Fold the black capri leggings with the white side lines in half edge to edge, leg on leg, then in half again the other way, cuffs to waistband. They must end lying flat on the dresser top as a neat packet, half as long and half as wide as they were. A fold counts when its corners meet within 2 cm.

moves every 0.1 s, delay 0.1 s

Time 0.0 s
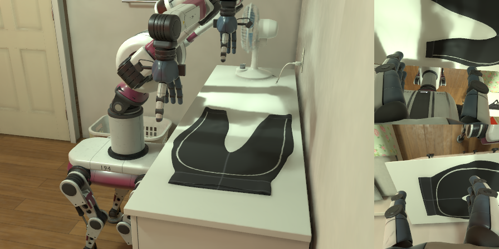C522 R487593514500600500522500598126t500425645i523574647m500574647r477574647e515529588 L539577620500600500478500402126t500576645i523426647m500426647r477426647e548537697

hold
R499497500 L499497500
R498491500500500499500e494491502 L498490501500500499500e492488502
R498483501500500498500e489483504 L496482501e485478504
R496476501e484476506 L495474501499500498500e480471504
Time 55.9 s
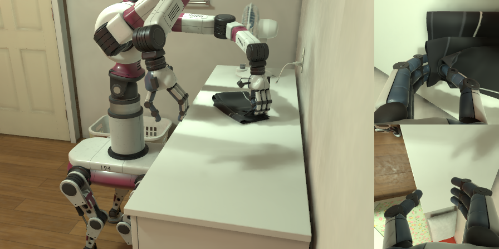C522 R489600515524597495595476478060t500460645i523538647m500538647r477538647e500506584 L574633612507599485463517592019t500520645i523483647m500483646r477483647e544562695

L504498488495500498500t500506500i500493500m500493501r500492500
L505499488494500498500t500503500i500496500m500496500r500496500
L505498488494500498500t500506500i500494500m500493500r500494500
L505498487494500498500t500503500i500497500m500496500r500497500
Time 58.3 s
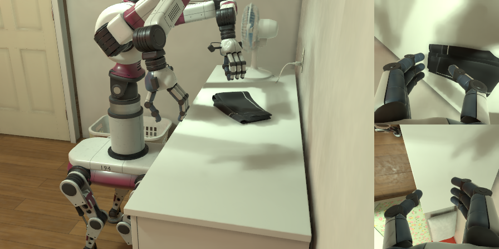C522 R489600515523597495595476478060t500460645i523538647m500538647r477538647e501506584 L547599620513594470465533588049t500535645i523467647m500468647r477467647e544543717

hold
hold
L500500500
hold
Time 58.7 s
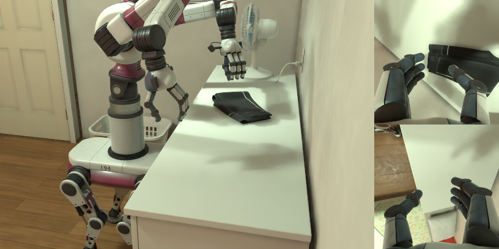C522 R489600515524597495595476478060t500460645i523538647m500538647r477538647e501506584 L547599620513594470465533588049t500535645i523467647m500468647r477467647e544543717

hold
hold
hold
hold
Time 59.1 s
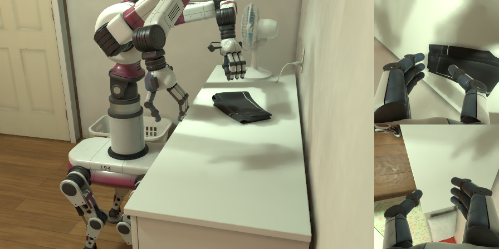C522 R489600515524597495595476478060t500460645i523538647m500538647r477538647e501506584 L547599620513594470465533588049t500535645i523467647m500468647r477467647e544542717

hold
hold
hold
hold
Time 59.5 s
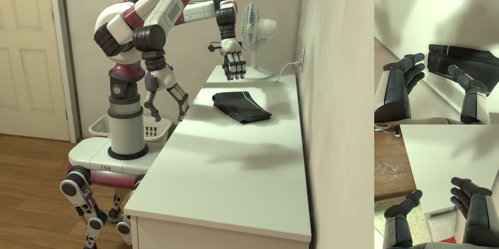C522 R489600515524597495595476478060t500460645i523538647m500538647r477538647e501506584 L547599620513594470465533588049t500535645i523467647m500468647r477467647e544542717

done
